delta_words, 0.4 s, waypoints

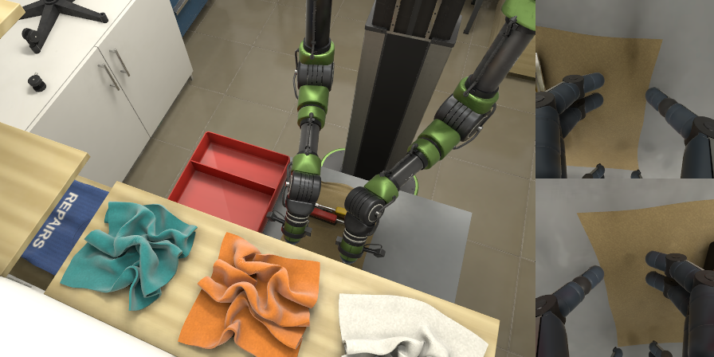R -2 1135 408, 1 100 1, 38 -2 92, 42, tips 0 -30 146, 12 29 146, -12 29 146. L 142 1136 352, 1 100 2, -38 2 -93, 42, tips 0 30 145, 12 -29 146, -12 -29 146. Base. Camera 1183, -7 88 48, 100 8 0

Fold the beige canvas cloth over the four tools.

R down 15 away 1 tipaway 0 open 1t500500500i500500500m500499500 L right 1 down 14 away 3 open 1t500500500i500500500m500500500 B500500500
